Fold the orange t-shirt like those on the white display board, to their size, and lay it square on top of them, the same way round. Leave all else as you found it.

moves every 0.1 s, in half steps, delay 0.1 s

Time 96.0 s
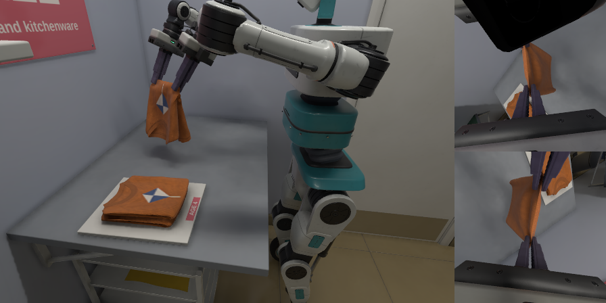C530 R431556474462590478437458434006e507523537 L455556451447585496563542565007e496506379

R500500497 B495500544
R501500496 L501498496 B494500557
R501500496 L501500496 B493500564
B493499567
B493499564
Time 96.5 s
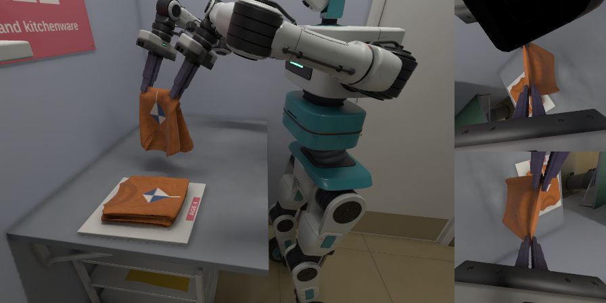C530 R431556443467590472451458423006e495523522 L459556425449585486549542576007e511506364

B494500556
B496500543
B497500527
R499500504 L498500503
R498500506 L499498504
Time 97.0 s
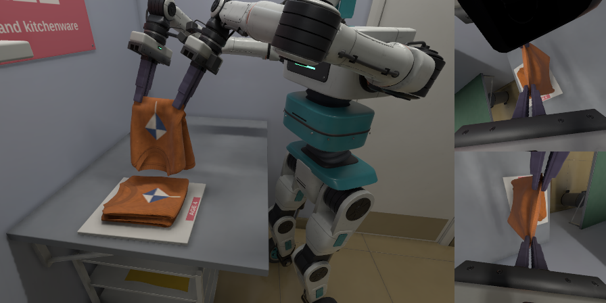C530 R435556417472590467464458416006e484523503 L466556404452585478536542583007e529506352

hold
hold
L500500500
hold
hold
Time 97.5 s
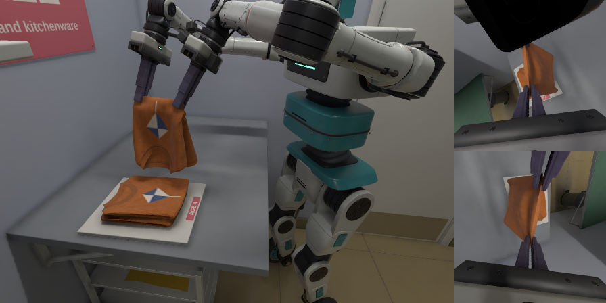C530 R435556419472590467464458417006e484523504 L465556405452585478536542583007e529506352

hold
hold
hold
hold
hold
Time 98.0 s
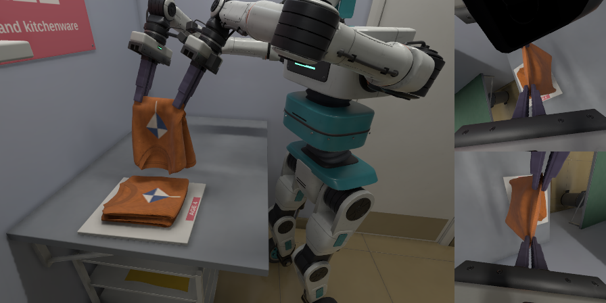C530 R435556419472590467464458417006e484523504 L465556406452585478536542583007e529506352

hold
hold
hold
hold
hold
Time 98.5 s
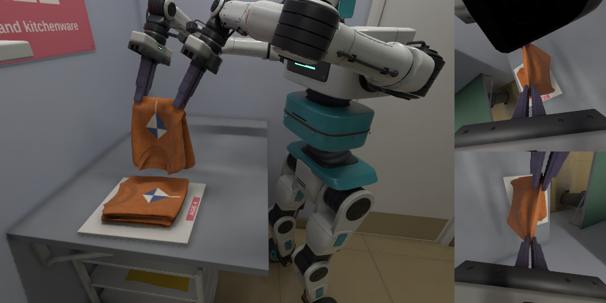C530 R435556419472590467464458417006e484523504 L465556406452585478536542583007e529506352

hold
hold
hold
hold
hold
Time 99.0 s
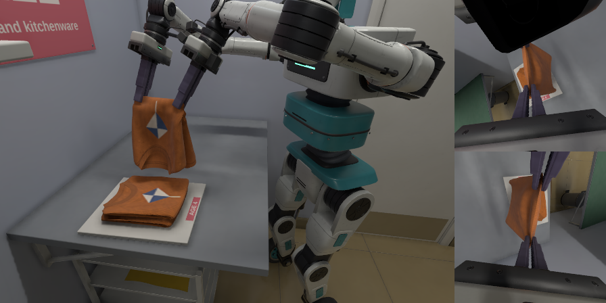C530 R435556419472590467464458417006e484523504 L465556406452585478536542583007e529506352

hold
hold
R498498496497504500500 L496500492497504500500
R496498495493508503500 L493500483495508504500
R496498492492510504500 L491500479494510505500
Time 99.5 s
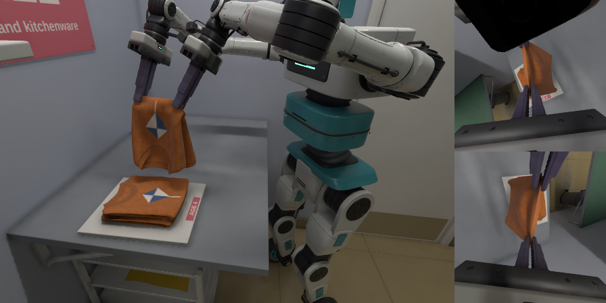C530 R434556418471590466463457418006e484523504 L465556404451584478538543582007e529506352

R494498491492512504500 L489500477492512504500
R493498490492514504500 L486498478490514503500
R493500490491514506500 L484498474491516506500
R493500490491516506500 L483498473491516506500
R493500490491518506500 L483500473491516506500
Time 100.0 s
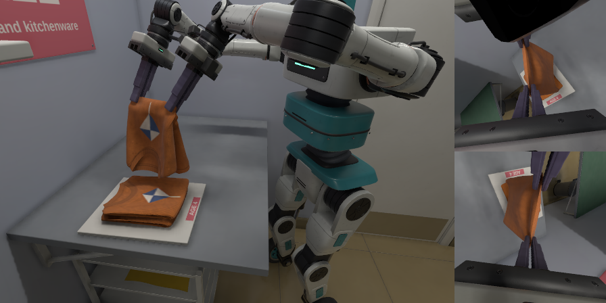C530 R433556416463585463455449427006e484525505 L461556398444580479545551573007e532506346

R491498489490518507500 L480500473491518506500
R490498490490518507500 L478498472490518507500
R490498490490520507500 L475498473491520509500
R490500490491520509500 L474500471491520509500
R488500489491520509500 L471500472491520509500
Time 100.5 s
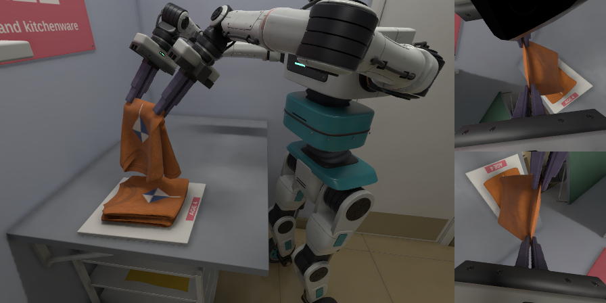C530 R430555413451579463447439441006e484527505 L455555390436574482553560559007e536508338

R488500489491520509500 L471498475491522509500
R489500492491522509500 L470498476491522509500
R487500493493522510500 L469500475491522509500
R486500492493522510500 L464500474493522510500
R484500491493524510500 L463500476495522511500
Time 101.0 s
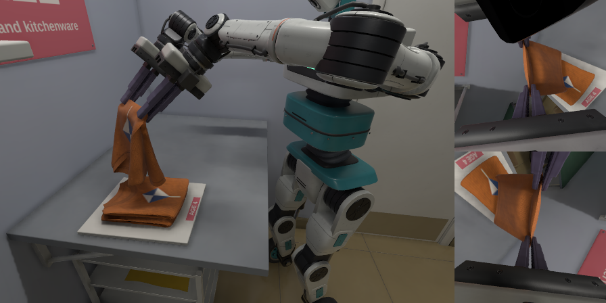C530 R427555410438572469442431457006e484529502 L447555383427568491559569543007e541511331

R483500493494524508500 L460500476495524511500
R484502491496524509500 L459500478495524511500
R483502493495524511500 L458502480495524511500
R481502492495524511500 L458502483496524509500
R481502492496522509500 L458502483496522509500
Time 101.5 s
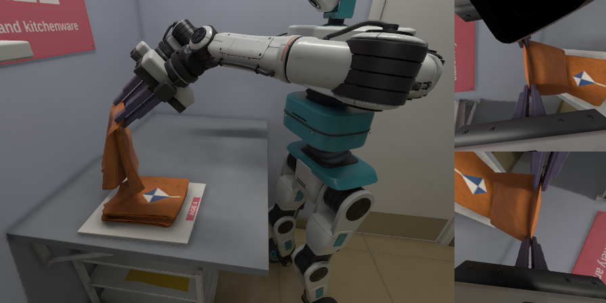C530 R422556408426564481441424474006e484530494 L435556377420560505559576526007e545516325

R483500493497522510500 L457500484496522509500
R481502496499522509500 L458502487497522510500
R481502496499520509500 L460502491497522510500
R481502499499518509500e504494466 L460502494499520509500
R483502500499518509500 L461502496499518509500
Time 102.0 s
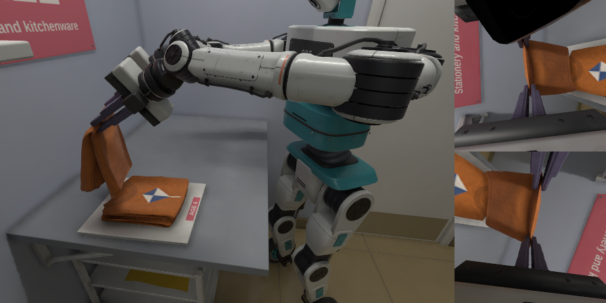C530 R417556406418557495444418488006e485530484 L424556374418554520557582512007e545520324

R480504500497518508500 L461504496499516509500
R481510499498516506500 L462508498497516508500
R480512500500514507500 L464510499497514508500
R482512502500514507500 L467512498500514507500
R483512500500512507500 L467512498500514507500
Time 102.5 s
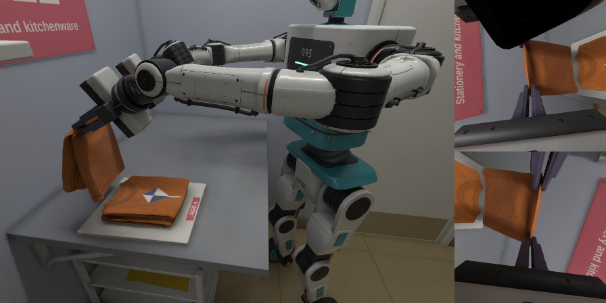C530 R412559407415552508448415497006e486531475 L414559373418549531552585503007e541525328

R483512500500512507500 L468512500498512506500
R484514501499510504500 L472512502498510506500
R484514501499508504500 L473512503499510504500
R486512502499508504500 L474512501499508504500
R489510502500508503500 L477512501499506504500
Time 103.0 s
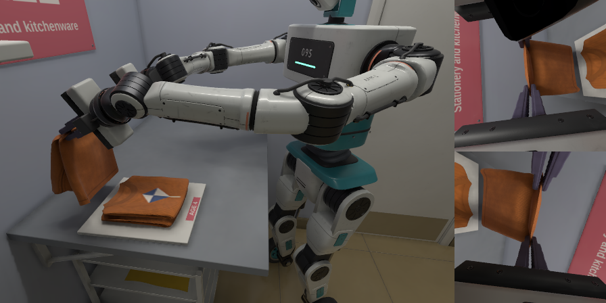C530 R407562407413547516452412502006e489533468 L406562374420545540548588498007e535534337

R493504500
R498502499
L500498500499500502500
hold
hold
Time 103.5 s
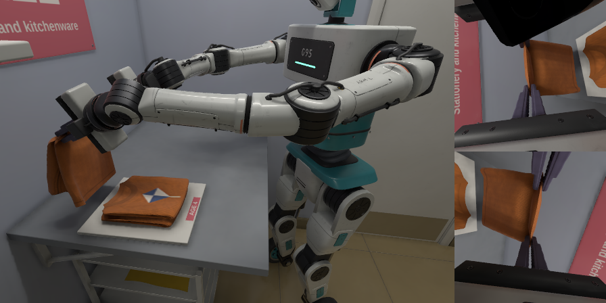C530 R406563407414547518453412503006e490533465 L403563374420544542547588497007e532536341

hold
hold
hold
hold
hold
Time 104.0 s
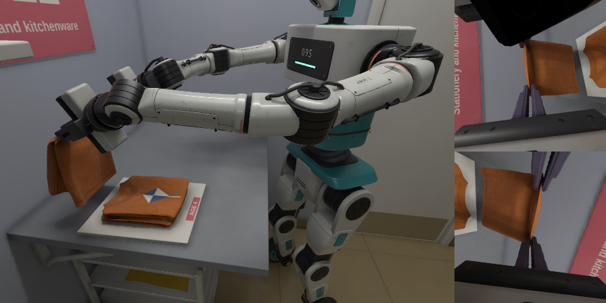C530 R406563407414547518453412503006e490533465 L403563374420544541547588497007e532536341

hold
hold
hold
hold
hold
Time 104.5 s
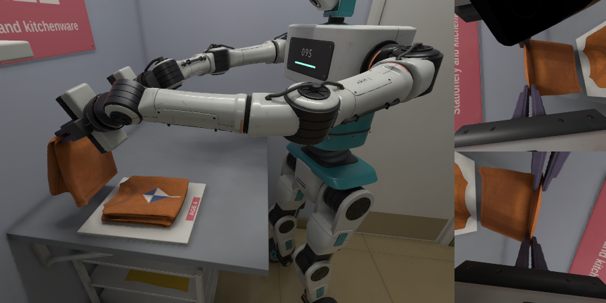C530 R406563407414547518453412503006e490533465 L403563374420544541547588497007e532536341

hold
hold
hold
hold
hold
